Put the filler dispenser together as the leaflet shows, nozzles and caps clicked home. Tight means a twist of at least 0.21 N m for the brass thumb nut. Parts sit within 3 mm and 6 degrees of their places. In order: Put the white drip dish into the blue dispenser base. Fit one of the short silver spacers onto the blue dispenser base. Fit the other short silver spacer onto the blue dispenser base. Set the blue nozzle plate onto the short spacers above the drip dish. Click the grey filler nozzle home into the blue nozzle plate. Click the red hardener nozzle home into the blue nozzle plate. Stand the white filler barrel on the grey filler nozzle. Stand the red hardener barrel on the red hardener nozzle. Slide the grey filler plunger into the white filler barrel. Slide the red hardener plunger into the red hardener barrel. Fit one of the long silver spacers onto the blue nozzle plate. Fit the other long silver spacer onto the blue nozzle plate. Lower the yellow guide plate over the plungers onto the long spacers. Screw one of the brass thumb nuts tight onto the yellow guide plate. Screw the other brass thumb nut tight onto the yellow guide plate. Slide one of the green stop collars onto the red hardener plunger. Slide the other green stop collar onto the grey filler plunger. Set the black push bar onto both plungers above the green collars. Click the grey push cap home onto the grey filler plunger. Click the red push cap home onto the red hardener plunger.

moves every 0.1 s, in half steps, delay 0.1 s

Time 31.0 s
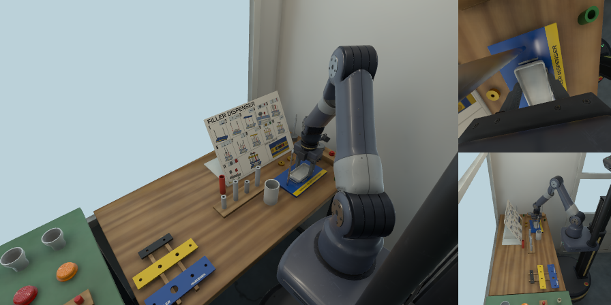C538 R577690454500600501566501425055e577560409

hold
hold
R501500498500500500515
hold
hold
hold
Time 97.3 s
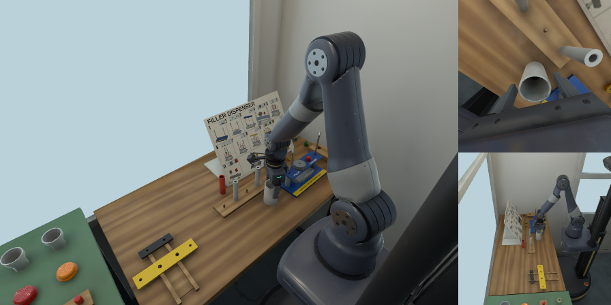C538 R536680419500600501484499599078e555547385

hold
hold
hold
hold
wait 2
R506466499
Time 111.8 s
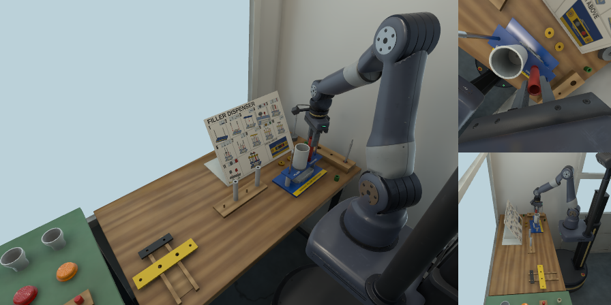C538 R580655457500600501483499599024e595540395

R500516500
R500510500
hold
hold
hold
R500500500500500500515
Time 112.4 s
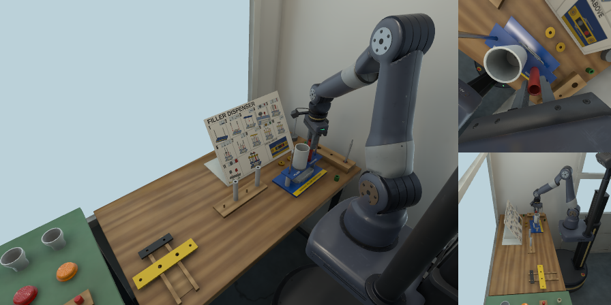C538 R580658457500600501483499599024e595541397

hold
hold
hold
hold
hold
R501482498
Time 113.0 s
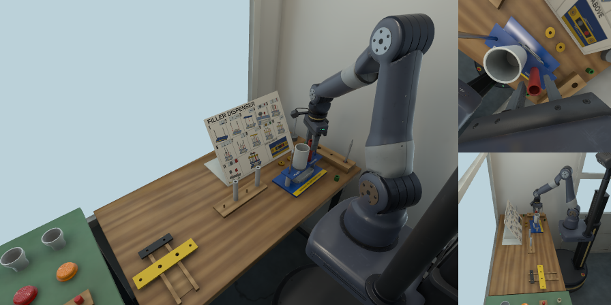C538 R580658457500600501483499599039e594541398

R501454498
R501438516500500500497
R501442546
R502462571
R500488587
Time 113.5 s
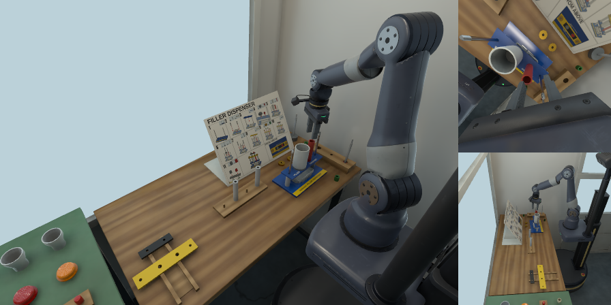C538 R580645463500600501483499599039e596540394

R499504596
R500508597
R503508594502500501496
R502508596
R500508594
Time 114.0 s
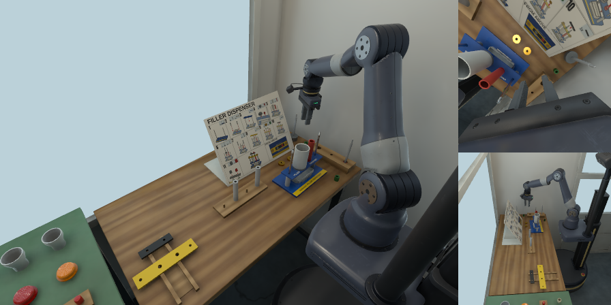C538 R580646489500600500483500599032e594549413

R502508596
R502508596
R502508596
R500506587501500498500
R499504572
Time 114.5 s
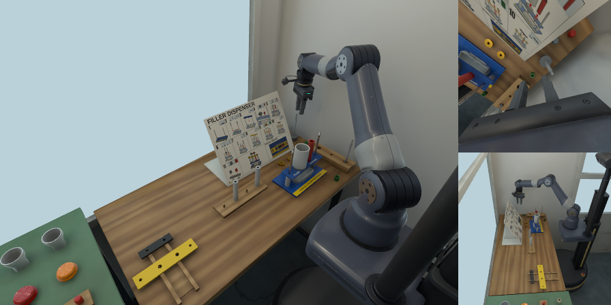C538 R580649515500600500483500599032e592566433

R500502547
R500498520
R500496503
hold
hold
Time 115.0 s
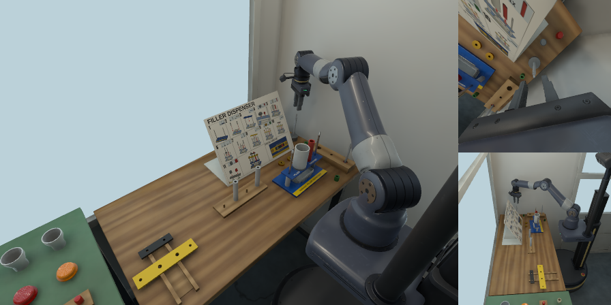C538 R580649524500600500483500599032e591577441

R502526497502500501500
R502554497
R502568497
R501566498
R501554498
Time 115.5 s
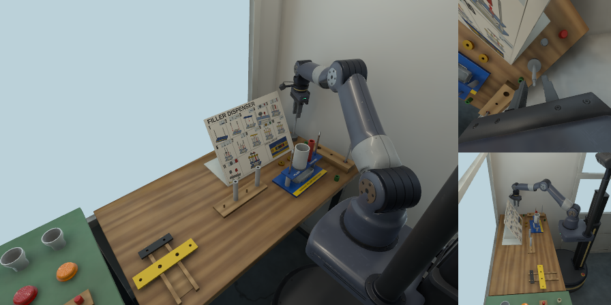C538 R580661524500600501483499599032e591579443

R501542498
R500522497
hold
hold
R501498498503500500468
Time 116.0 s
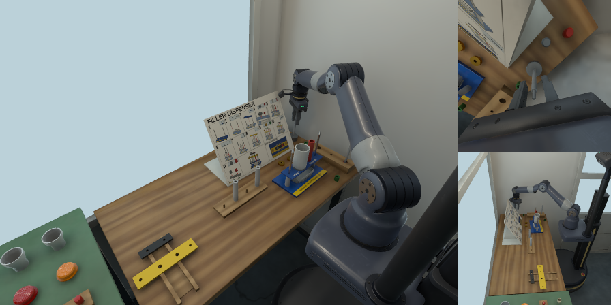C538 R580669524500600501483499599032e591583445

R501498498
R501496498500500500500
hold
hold
hold
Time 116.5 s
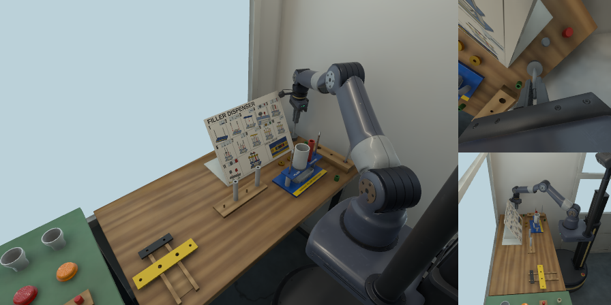C538 R580668524500600501483499599009e591582444

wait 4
R501498496
hold
hold
hold
R502464494500500500506
R501428488
R503406475
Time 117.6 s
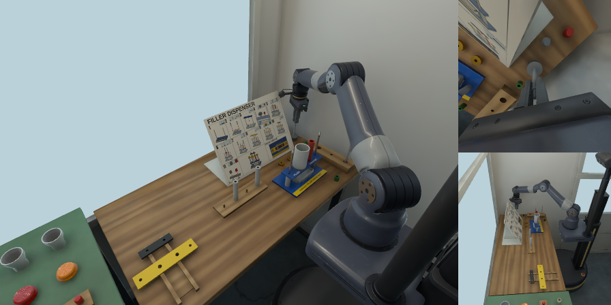C538 R580666524500600501483499599009e591581444

R504404461
R505406446500500500506
R506412435
R506420428
R505422422
